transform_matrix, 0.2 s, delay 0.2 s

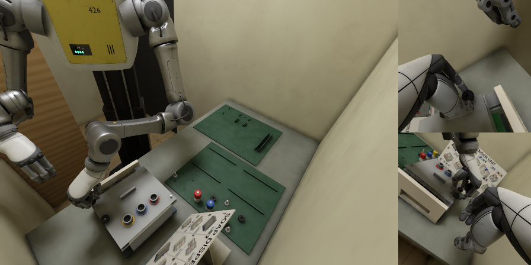R 466 -164 213, 6 6 -100, 73 68 9, 33, tips 15 26 135, 25 75 135, 6 76 135, -11 76 131. L 560 -26 151, -1 1 -100, -71 71 1, 9, tips 16 -33 134, 16 -69 136, 7 -49 68, -11 -46 60. Base. Camera 916 234 752, -72 18 -67, 19 98 6
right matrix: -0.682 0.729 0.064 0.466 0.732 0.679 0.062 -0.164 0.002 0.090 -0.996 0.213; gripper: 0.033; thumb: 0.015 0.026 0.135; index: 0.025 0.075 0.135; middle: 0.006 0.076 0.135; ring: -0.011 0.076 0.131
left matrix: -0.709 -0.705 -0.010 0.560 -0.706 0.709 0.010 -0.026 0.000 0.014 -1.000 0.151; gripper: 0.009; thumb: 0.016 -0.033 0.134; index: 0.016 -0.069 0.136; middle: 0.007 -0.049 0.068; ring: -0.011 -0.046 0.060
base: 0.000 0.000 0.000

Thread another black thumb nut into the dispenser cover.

right matrix: -0.682 0.729 0.064 0.466 0.732 0.679 0.063 -0.165 0.002 0.090 -0.996 0.213; middle: 0.006 0.075 0.135
left matrix: -0.708 -0.706 -0.009 0.560 -0.706 0.708 0.009 -0.024 0.000 0.013 -1.000 0.151; gripper: 0.000; thumb: 0.018 -0.051 0.128; index: 0.019 -0.051 0.130; middle: 0.007 -0.048 0.068
